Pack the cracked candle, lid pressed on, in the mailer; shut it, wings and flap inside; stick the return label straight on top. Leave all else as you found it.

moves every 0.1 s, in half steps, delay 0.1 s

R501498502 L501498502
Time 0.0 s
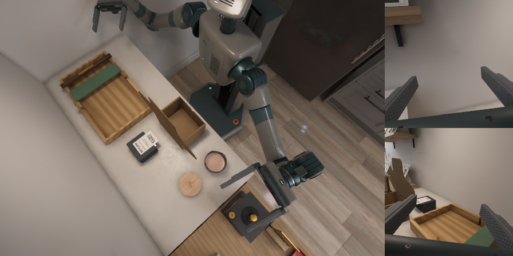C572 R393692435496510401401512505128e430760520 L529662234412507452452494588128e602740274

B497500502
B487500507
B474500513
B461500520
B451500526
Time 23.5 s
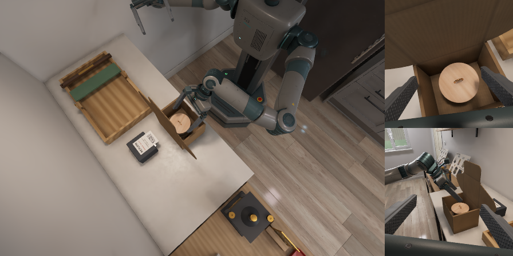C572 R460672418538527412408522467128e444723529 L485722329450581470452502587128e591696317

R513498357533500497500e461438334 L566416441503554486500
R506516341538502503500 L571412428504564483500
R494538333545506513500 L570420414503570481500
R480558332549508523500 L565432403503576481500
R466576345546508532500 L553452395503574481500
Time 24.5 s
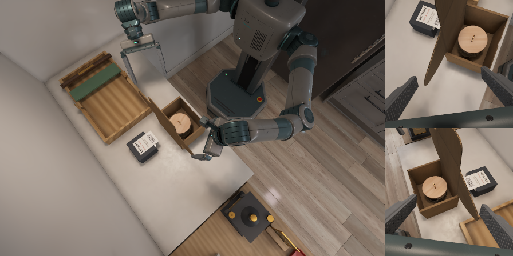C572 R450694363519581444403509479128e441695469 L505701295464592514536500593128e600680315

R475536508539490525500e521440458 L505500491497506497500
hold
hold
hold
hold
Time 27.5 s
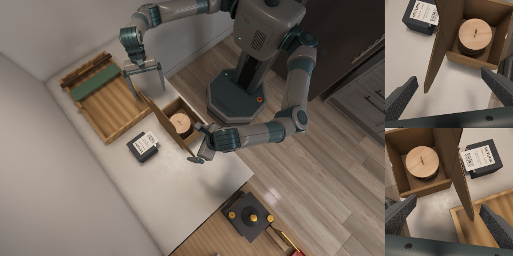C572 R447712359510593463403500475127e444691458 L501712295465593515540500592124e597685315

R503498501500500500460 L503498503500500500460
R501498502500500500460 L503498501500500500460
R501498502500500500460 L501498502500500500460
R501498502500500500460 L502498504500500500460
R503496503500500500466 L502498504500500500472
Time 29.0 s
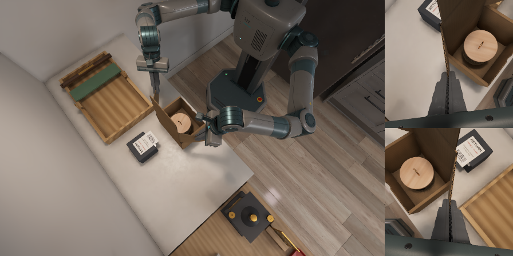C572 R456712359494592462401499514002e444691458 L503711304461592500501501600002e604687313

R549500483501576497500e527440456 L494502553503424497500
R548500480501574497500e533438449 L488502553503426497500
R545502474501574497500e542430441 L483502551504426498500
R541502469502572499500e550432433 L477504549504428498500
R536504473496562502500 L481506543501438502500
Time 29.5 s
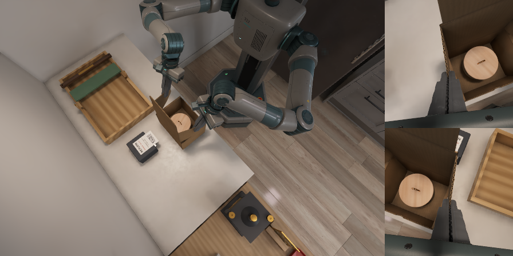C572 R465712355476592470422500562002e449680450 L500711314466592481451500587002e601684314

R532510484492544508500 L490512537495454509500
R528522499482526519500 L504524531486472519500
R530536513473512529500 L519538529476486530500
R531548522466504538500 L527550528469496539500
R530556524464500544500 L529558527466498543500
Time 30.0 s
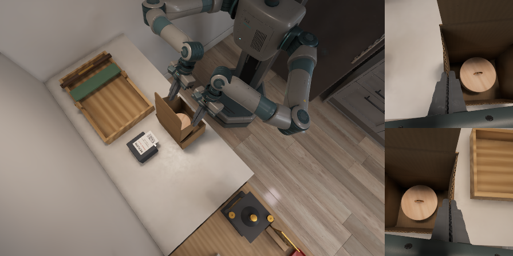C572 R471715353458585468441501581002e454674444 L499715321461584463430499571002e598684315

R527560523464500544500 L527562523464500544500
R523562518464500544500e500522489 L521564519465500541500
R520556515468498538500e510500483 L519556518470500537500
R516544513475498528500e517480480 L513546514478500529500
R510528509486498517500e516480482 L508530509487500516500
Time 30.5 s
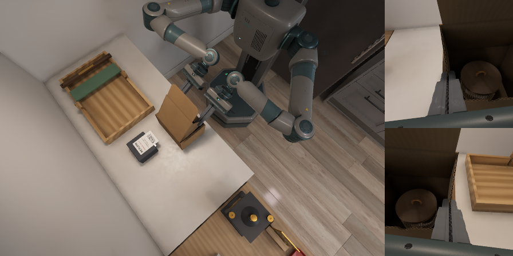C572 R476727357435555448440504580002e453679444 L504727324438555444431496572002e610700311

R508514508 L503516507494500507500
R504506505
hold
hold
R503502503503500497512 L502502504
hold
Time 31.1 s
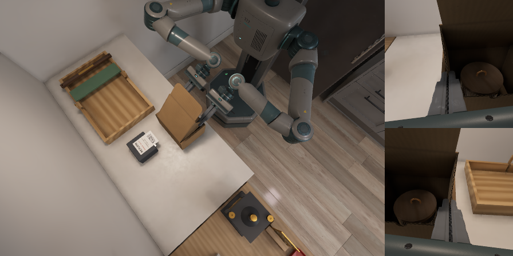C572 R476730357432548445439504579002e455677441 L504729325435548441431495572002e612706310

hold
hold
hold
R508492508e503486501
R520482515e512462497
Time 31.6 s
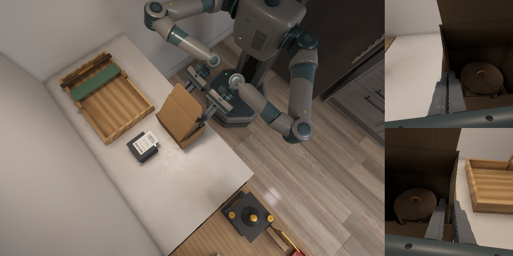C572 R477730357432550446439504579014e455677441 L504729325435548441431495572002e612706310

R527462536499496494500e504446520
R527440558499490483500e476448567
R509422572498480470500e441466632
R485410576499470457500
R462400560497462447500
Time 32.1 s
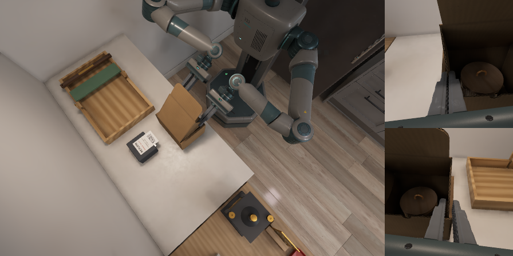C572 R481722364439554443436509577014e453668449 L504729325435548441431495572002e612706310

R452384529496456439500
R449370493493452433500
R452358460492450431500
R469364433491450434500
R506390408490456441500e499518463
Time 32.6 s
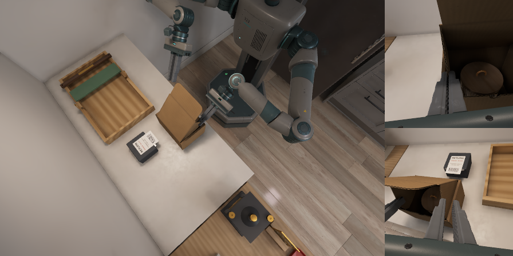C572 R472701369483570431427538557014e441670487 L504729325436549441431495572002e612706310

R549428390491466454500
R582466382492476466500
R597490382495484478500
R597504395497488484500
R587510419496488491500
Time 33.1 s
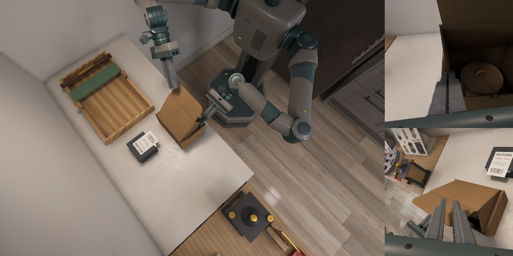C572 R480687349522567429432563538014e443672473 L504729325435549441431495572002e612706310

R570524461492482506500
R556536500488474523500
R544542522485468535500
R535544526483462542500e490522513
R531548522482460545500e491524510
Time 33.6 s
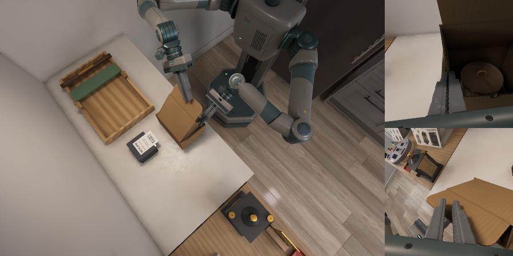C572 R494692340528565429424560524014e445675463 L505729325435548441431495572002e612706310

R525554518482458545500e491526510
R519558514482458545500e492534506
R513560510484458544500
R505556507485462541500
R501546502488470533500
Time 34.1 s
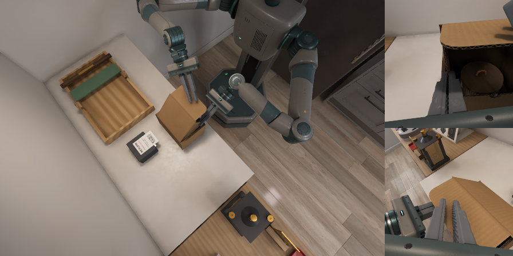C572 R499701343528564428406534493014e443680465 L505730325435548441431495572002e612707310

R500530500493480520500
hold
hold
R501504502
hold
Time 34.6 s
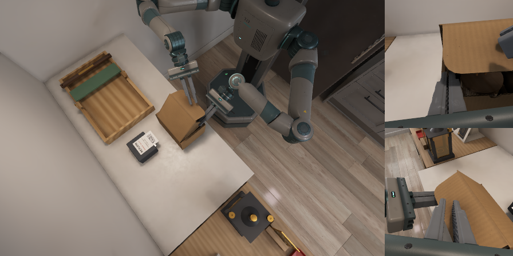C572 R499707343529564429404519478014e442683466 L505730325435549441431495572002e612706311

L501500502501500497512
hold
hold
L508492509
L518484516502502499500
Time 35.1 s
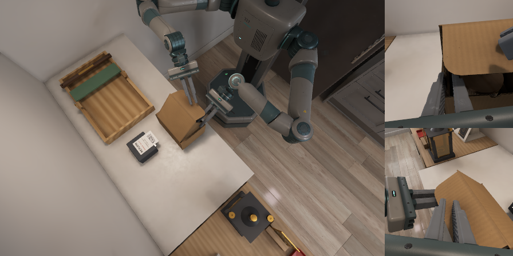C572 R499707343529564429404519478014e442683466 L505730325436549441431496572014e612706311

L538470518498512496500
L555458511497524493500
L561456489494544487500
R501500502501500502500 L557460465493560483500
L531468445489570481500
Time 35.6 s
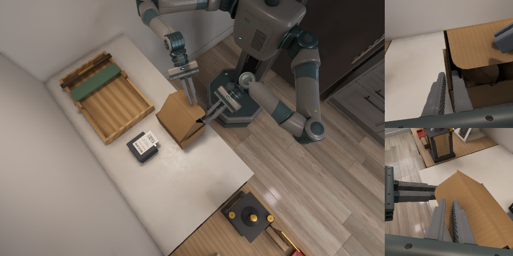C572 R499707344529564429404519478014e442683465 L513724326430552450442500582014e622702309

Re501500497 L503474436489576481500e634458508
L469480433489574481500e570456507
R496502500 L445484432491570484500e514462503
L431488436490564487500e464472498
L426490438490562487500
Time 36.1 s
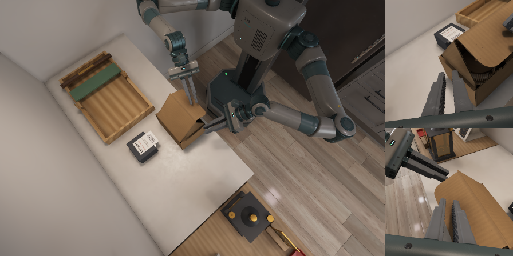C572 R500707344529564429404518478013e442683466 L510720314422561485490512599014e646694309

L425492441490560487500
L421494447489562485500
R498500501 L415498458489564485500
L411502486489560485500
L414508517491550489500
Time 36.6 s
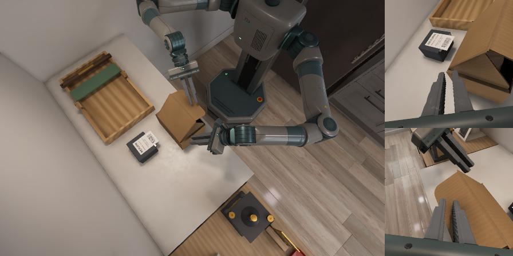C572 R499707344529564429404519478014e442683466 L494719302429569514533517593014e627691309

R499506503499498503500 L422512546492536491500
R502516504495492509500 L431516567495526493500
R502530504493484518500 L440516569496518495500
R502540504491478524500 L451514563497512497500
R499550503489474531500 L468512546497508497500
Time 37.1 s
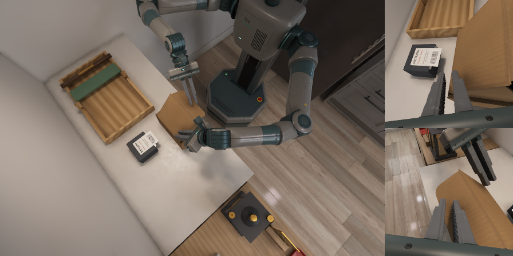C572 R500710344529564429405512472014e442684466 L479722311438573527555517582014e603691312

R496556500486470534500 L485508530
R493556499485468537500 L501508517
R493556499485468537500 L507508510
R494556501489470535500 L509510507
R497556503489474531500 L509510507
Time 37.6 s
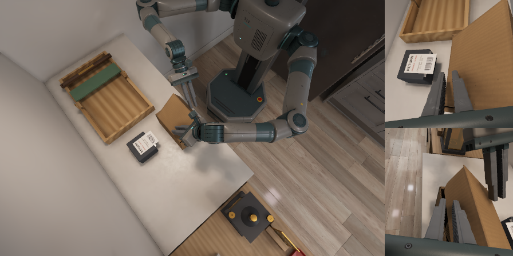C572 R499720344530564429413487452014e441690467 L476725316439574528558517580014e599692314

R498552505491480525500 L509512507
R503546507494486518500 L508512508
R503542507497492512500 L507510506
R506536508 L505510507
R512528517 L504508505
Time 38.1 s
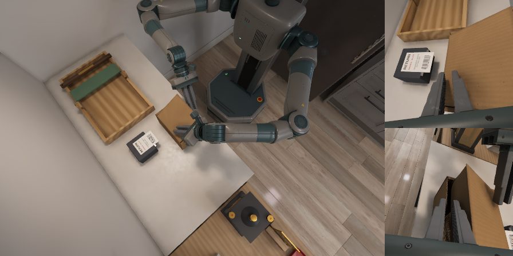C572 R499730345529564429423472443014e441696468 L478727317439574528558518580014e601693313

R517516530e494504518 L504508505
R521504543 L504506505
R525496554 L504506505
R526492550502500499500
R519494533
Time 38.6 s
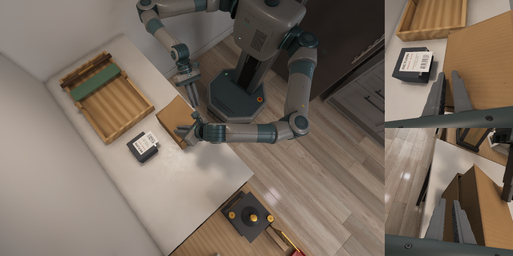C572 R503733352529564429423471443014e440697472 L478728318439574528557518580013e602694312

hold
hold
hold
R494488516500500500531 L502508504
R484472533 L504510505
R457442553498500501500 L504516505
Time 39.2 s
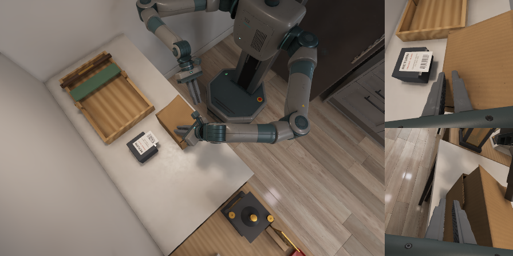C572 R504732355529564429423472443018e439696474 L478728318439574528557518580014e603694312

R433416568 L505518507
R409400572497498503500e490458604 L505522507
R395394571497498503500e495462605 L503524507
R385398562496498506500e499468594 L502522506
R376402555494498507500 L502518506
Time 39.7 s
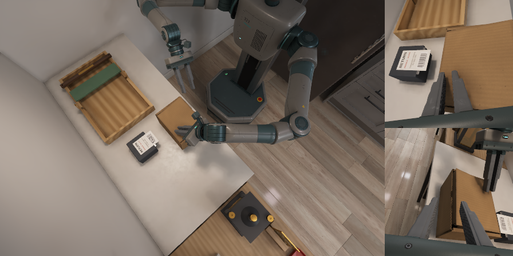C572 R491717367528564428424470443045e437689492 L479731318439574527557518580013e604696312

R362416539491498510500
R352430524490498513500
R343454500488496514500 L502500504
R342476476487496516500 L503492503
R347504452486496517500e497522467 L515476496
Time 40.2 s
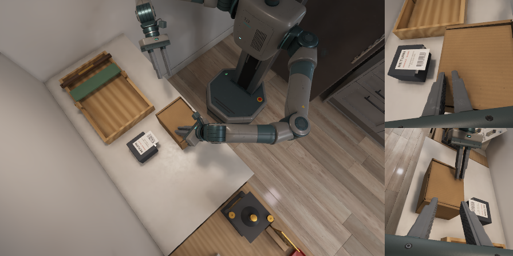C572 R463700374526561425427462444045e437688504 L479732318438574527557518580013e604697312

R357528431485498520500e496530445 L529462486
R380556412485498520500e497540427 L543452473
R408578396486498517500 L549456466
R441600388489498515500 L546464470
R471614382490500513500 L535474476
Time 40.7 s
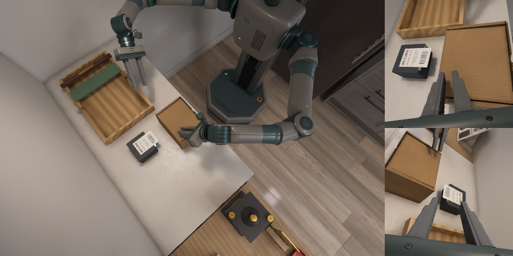C572 R435706361522556420434448446045e437694494 L484726315439574527558518580014e608694311

R499620385491500510500 L520484487
R520622389492500508500 L511492495
R535618398494500507500
R540608407
R540586426497502503500
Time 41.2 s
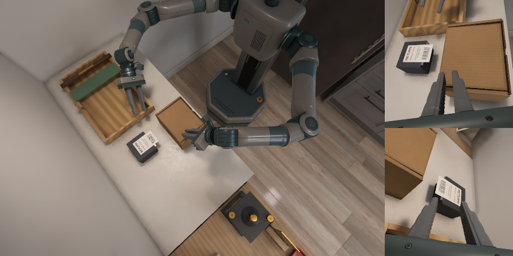C572 R432730338520553418438442448045e439707476 L488723312439574528558518580014e611693311

R533560449
R521534473
hold
hold
R503498501
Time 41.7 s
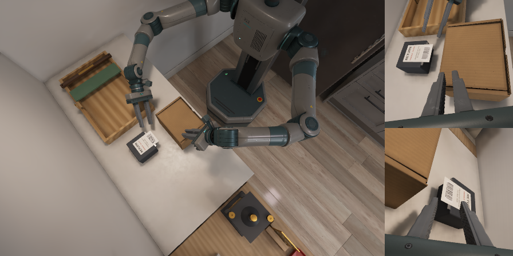C572 R438742328518552417438440449045e442713468 L488723312439574528558517580014e611693311

hold
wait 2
R503500497
R504504489
R508512477
R511520465499500503500
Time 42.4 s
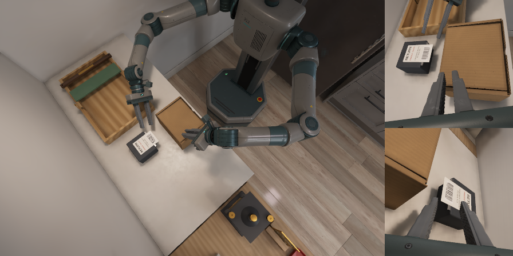C572 R438743326518552417438440449045e442714467 L488723312439574528558517580014e611693311

R512524458
R512526456
R510520463500500500500
R507512475
R502492484
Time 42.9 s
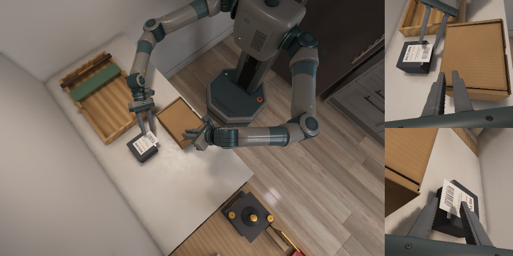C572 R440748318518552417439440449045e445716459 L488723312439574528558517580014e611693311

R496476491
R496472495
hold
hold
R501496502
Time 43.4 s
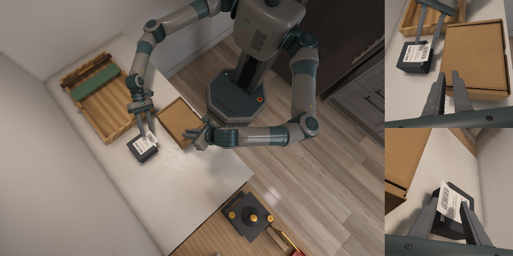C572 R440745316518552417439440449045e446715456 L489723312439574528558517580014e611693311

hold
hold
R501498502
hold
R499500503
hold
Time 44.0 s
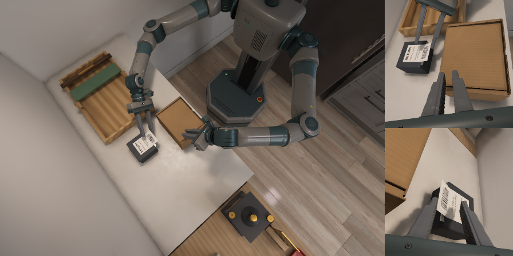C572 R440745316518552417439440449045e446715456 L489723312439574528558517580014e611693311

hold
R501498502
hold
hold
R503496501500500500460
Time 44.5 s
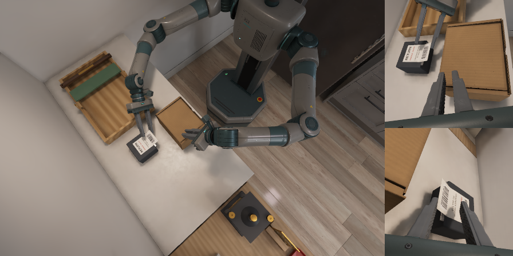C572 R439745316518552417439440449045e446715456 L488723312439574528558517580014e611693311

R501496502500500500460
R501496502500500500460
R499502498500500500488
R502502499500500500500
hold
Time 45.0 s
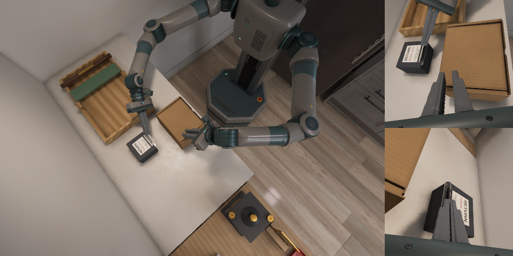C572 R439744316518552417439440449000e446715456 L488723312439574528558518580014e611693311

R503500501
R503492503
R502478506
R501458508
R503428512e494460502
R506396513498500501500e493444503
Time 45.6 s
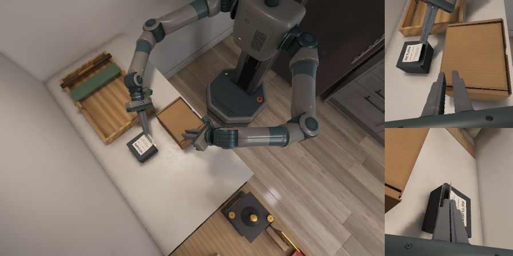C572 R439741317518552417439440449000e446713456 L488724312439574528558517580014e611693311

R521376519497500503500e488430514
R547374528494500507500
R573386543492500512500
R599406553487498516500
R616426561486498517500
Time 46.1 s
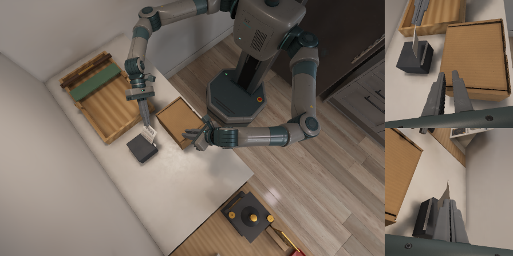C572 R446719322515550415442435451000e443700462 L488723312439574528558517580014e611692310

R627446567484498518500
R631464568484498518500
R633482567482498519500
R619500560486498517500
R592510548488498512500
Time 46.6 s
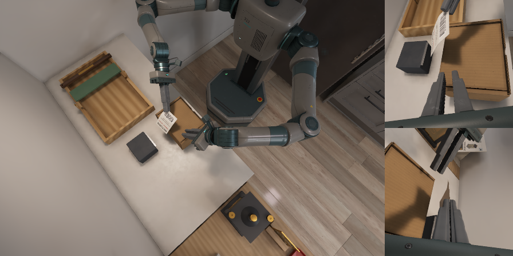C572 R471710335509542410451423459000e439694475 L489723312439574528558517580014e611692311

R559508531492498508500
R531508517
hold
R506500504
hold
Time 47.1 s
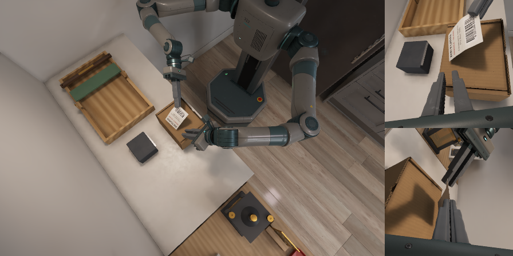C572 R481711340508539408455419462000e438699477 L488723312439574528558517580014e611692311

hold
R503508501 L494496507
R505520502 L485496515
R514540507503500497500e500524500 L468494527
R521554513e500532504 L454494539e451490512
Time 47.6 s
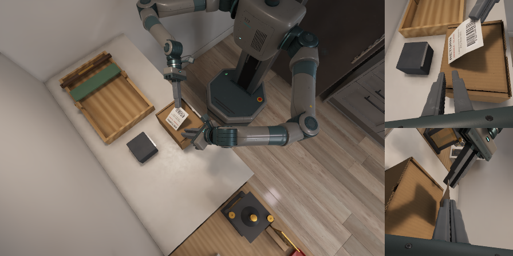C572 R481713340508539408455419462000e438700477 L487723313439574528558517580014e610692311

R526562519504500494500 L442492547e442490516
R525564522504500494500 L436492554e436486519
R521558519504500494500 L436498554
R517554514505500496500 L443512550
R512542508 L461532541
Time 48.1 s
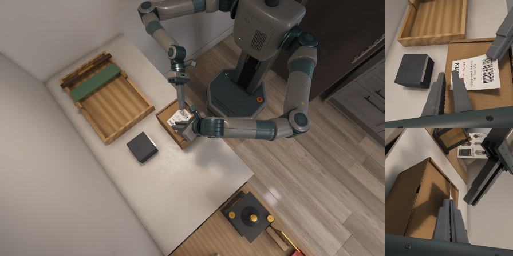C572 R485725343510541409452422460000e439707479 L475722322439574528558517580014e600690313

R509530505504500498500 L479544527
R505516502 L495546513501500502500
L502540506
L504530505
L503522503
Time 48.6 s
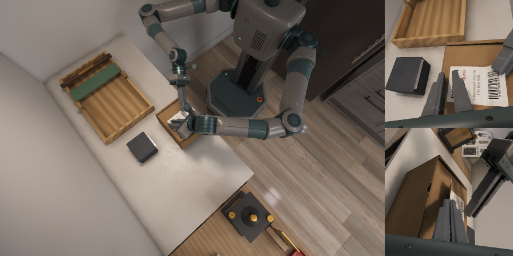C572 R486731344510542410451423459000e439711479 L471731327439574528558517580014e596694315

R503498501
hold
hold
R503498501500500500514
hold
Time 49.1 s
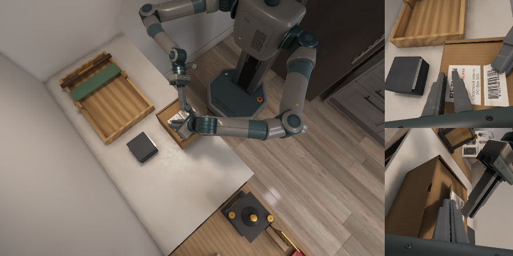C572 R486731344510542410451423458002e439711479 L471732327439574528558518580014e597695314

hold
hold
R503496507 L503500501
R500494515 L503492501
R496486532 L510486509
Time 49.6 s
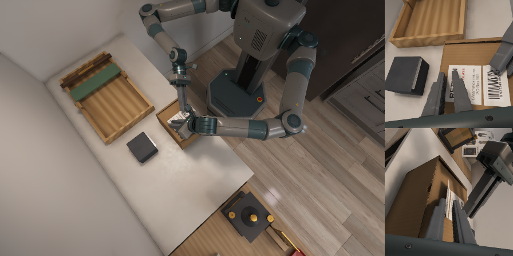C572 R487731344510542410451423458014e439711479 L471732327439574528558517580014e597695314

R492478553 L523482518
R486474580 L534484529
R479476603e489476607 L541494535
R471482615e493478627 L538508532
R468484618e499474635 L525518522
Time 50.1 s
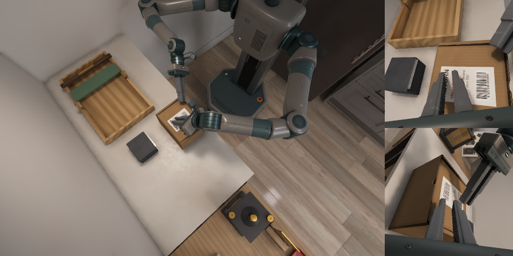C572 R484727358510542410451423459014e437708490 L476730331439574528557518580014e601694313

R471488604e506476619 L514518512
R478490581e507480597 L506512504
R487494551 L503500501
R496496526 L504490500
R499500509500500500500 L519486514
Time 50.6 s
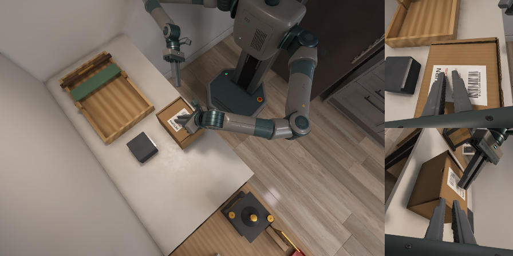C572 R478725375510542410451423459014e438704513 L478733333439574528557518580014e604695312

L543488534
R503498501 L553496543
L544508536
L524514520
L509514507
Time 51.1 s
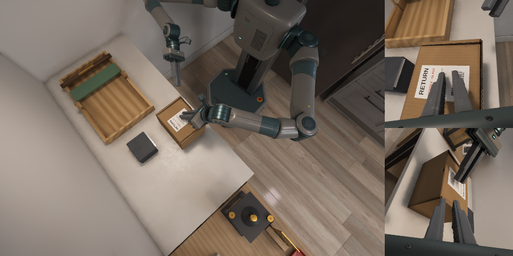C572 R478725376510542410451423459014e438704515 L485732338439574528557518580014e610694311

L503498503
L503480501
L503472501
hold
hold
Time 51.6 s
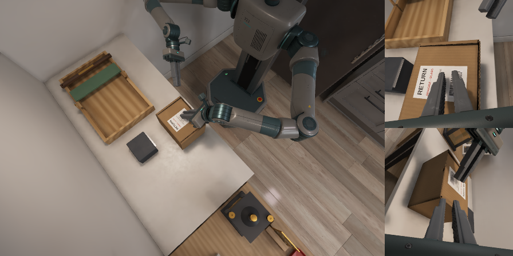C572 R478725376510542410451423459014e438704515 L485730339439574528558517580014e610694311

L503494501
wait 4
L502498499
hold
hold
hold
R502494506500500500540 L515490496500500500540
R498490512500500500540 L532480488500500500540
